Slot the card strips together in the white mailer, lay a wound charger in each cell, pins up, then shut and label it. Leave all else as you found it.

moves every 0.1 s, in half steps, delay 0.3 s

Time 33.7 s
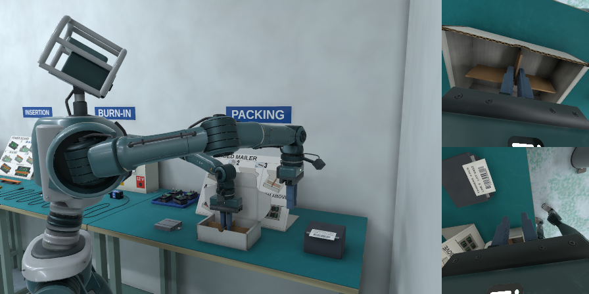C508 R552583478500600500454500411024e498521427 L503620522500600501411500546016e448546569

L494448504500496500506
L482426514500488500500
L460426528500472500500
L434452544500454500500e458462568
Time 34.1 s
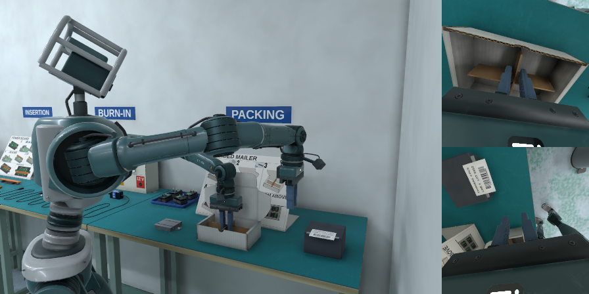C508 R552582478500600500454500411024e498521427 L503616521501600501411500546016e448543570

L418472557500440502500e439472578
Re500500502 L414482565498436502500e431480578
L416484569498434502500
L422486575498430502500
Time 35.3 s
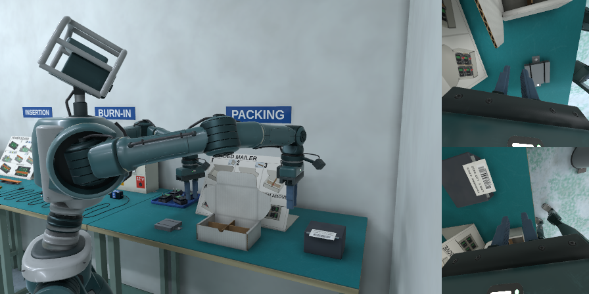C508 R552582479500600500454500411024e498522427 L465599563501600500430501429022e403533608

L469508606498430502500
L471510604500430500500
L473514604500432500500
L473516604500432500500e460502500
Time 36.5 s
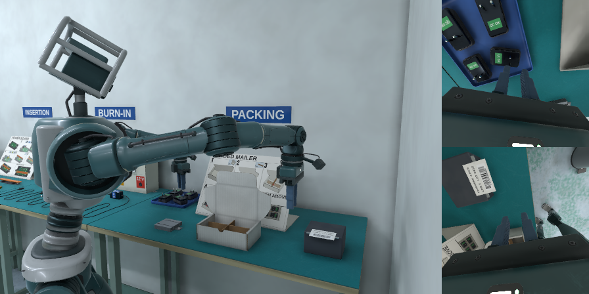C508 R552582479500600500454500411024e498521427 L449607623500600500558500419022e377536612

hold
hold
hold
hold
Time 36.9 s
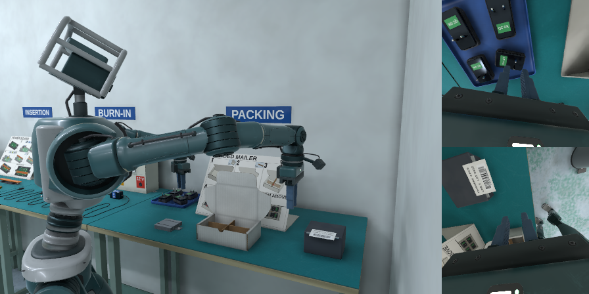C508 R552582479500600500454500411024e498521427 L448607624500600500560500420022e376536612

L498514498500496500500
L498528500500494500500
L498540500500494500500
L498540500500496500500
L500536500
L500528500
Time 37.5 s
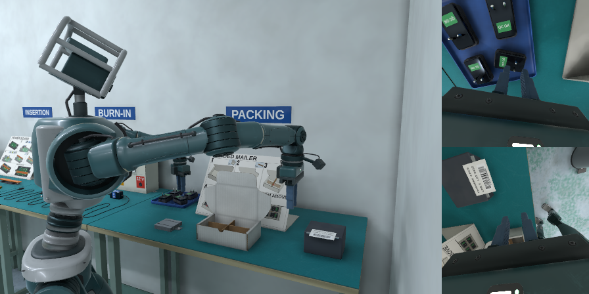C508 R552582479500600500454500411024e498521427 L448612624500600500562500422022e377537612

L500518500
hold
hold
L500498500500500500478
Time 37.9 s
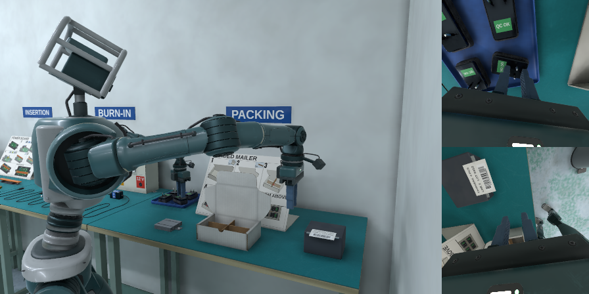C508 R552582479500600500454500411024e498521427 L448618624500600500563500422022e378538612

hold
L500500500
hold
hold
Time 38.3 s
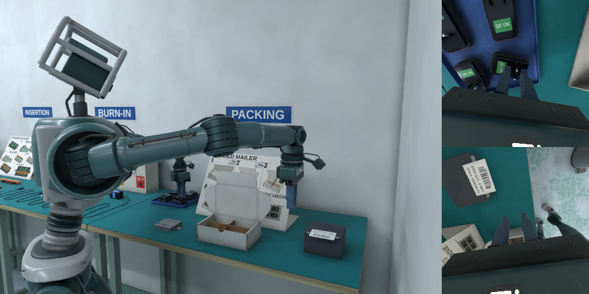C508 R552582479500600500454500411024e498521427 L448618624500600500563500422011e378538612

hold
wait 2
L500482500
L500460500
L500426500
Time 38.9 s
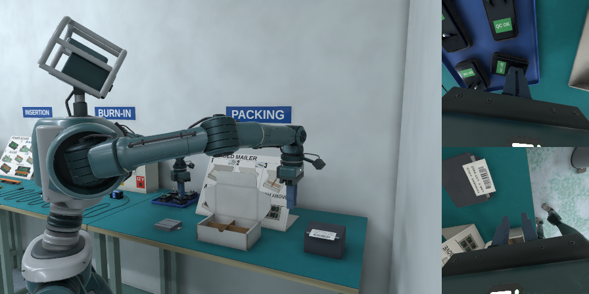C508 R552582478500600500454500411024e498521427 L448618624500600501563501422003e378538612

L500408492500504500500
L504418466500524500500
L506446436500544502500
L511474412500562502500
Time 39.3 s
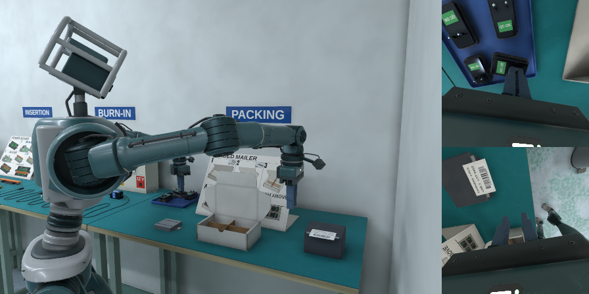C508 R552582479500600500454500411024e498521427 L448604623500600500562500422003e375536611

L515494400500570500500e512492500
L515502394500574500500e522490500
L515502396500574500500
L515504394500576500500
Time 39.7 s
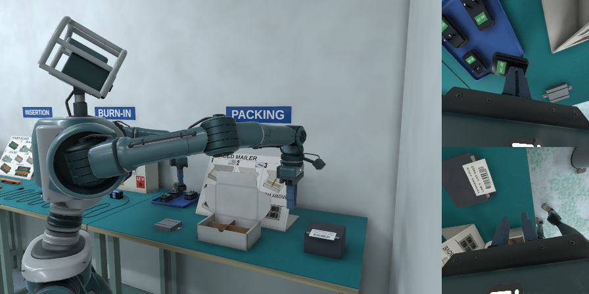C508 R552582479500600500454500411024e498521427 L450597607500600500526500404003e376534611

L517504396500574500500
L519504396500574500500
L521504396500576500500
L525504398500574500500
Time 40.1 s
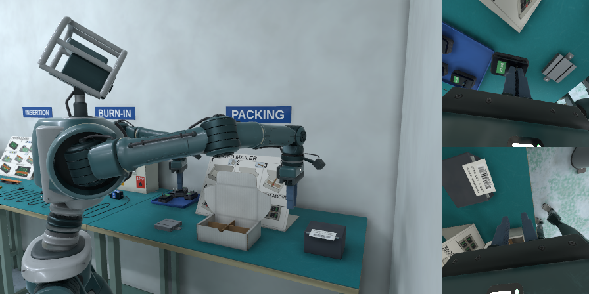C508 R552582479500600500454500411024e498522427 L453598585500600500473500404003e383533611

L527504400500574500500e580492487
L531504400500574500500e586492481
L537502402500574498500e592492471
L545502408500574500500
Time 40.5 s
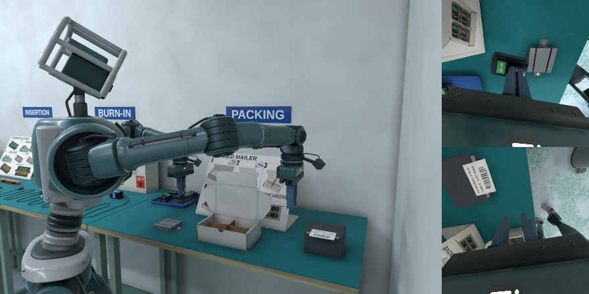C508 R552582479500600500454500411024e498521427 L457599564500600500427500432003e399533609

L557502412500574500500
L567504416500574498500
L573502422500572498500
L580502429500572498500
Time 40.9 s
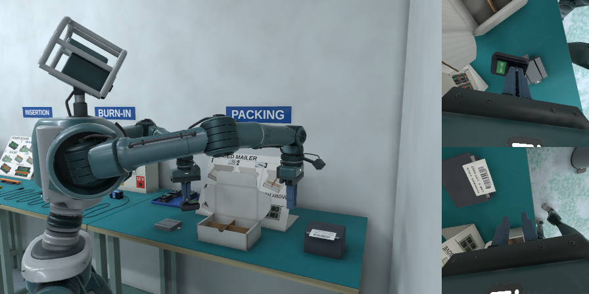C508 R552582479500600500454500411024e498521427 L466600545499600501402499480003e419532601

L580502435500568498500
L566502448500554498500
L546502464500538498500
L522500486498518498500
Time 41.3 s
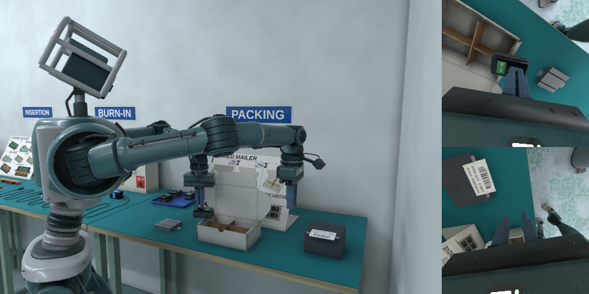C508 R552582478500600500454500411024e498521427 L482600529499600501405499531003e437534587

hold
hold
L500500500
L500502500
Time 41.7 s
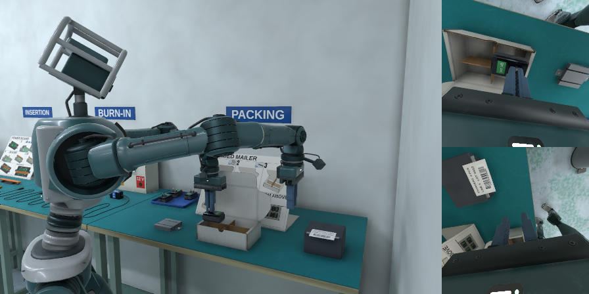C508 R552582479500600500454500411024e498521427 L488601525500600500412500547003e441534582

L500518500502498500500
L498536502
L498554502502500498500
L500564502
L500556500e502522496
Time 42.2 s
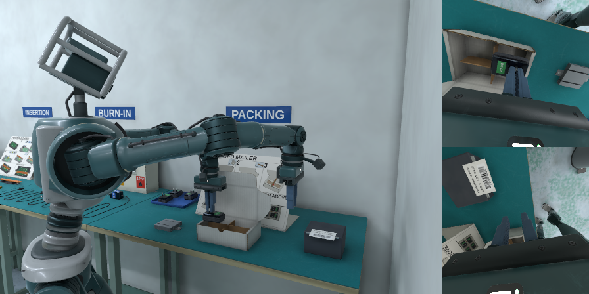C508 R552582479500600500454500411024e498522427 L488603525500600500411500546003e441536581

L500542500
L502528500
L500520500
L500510500
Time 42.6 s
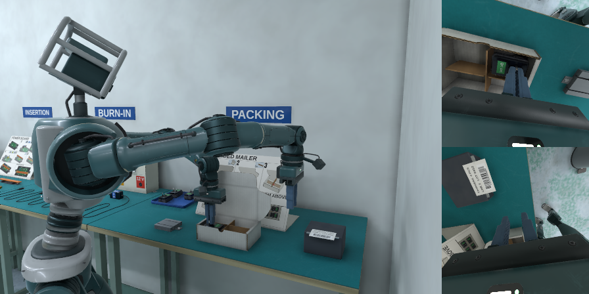C508 R552582479500600500454500411024e498522427 L488615525501600501411500546003e442541580

hold
hold
L500504500500498500515
hold
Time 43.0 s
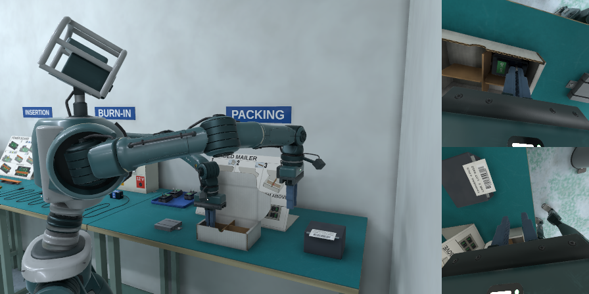C508 R552582478500600500454500411024e498521427 L488618525501600501411500546003e442542580

L500502500500500500500
hold
L500488500
L500470500
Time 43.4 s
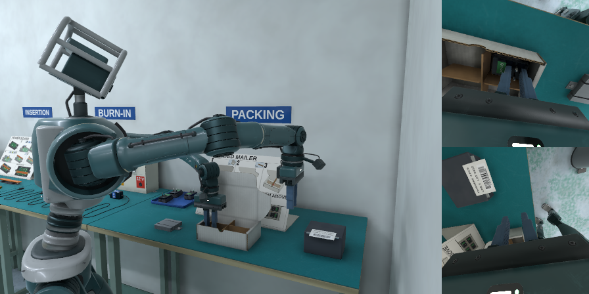C508 R552582479500600500454500411024e498522427 L488618525500600501411500546018e442543580

L496444506500498500504
L488420514500494500500
L468422532502484502500
L444446556504472506500
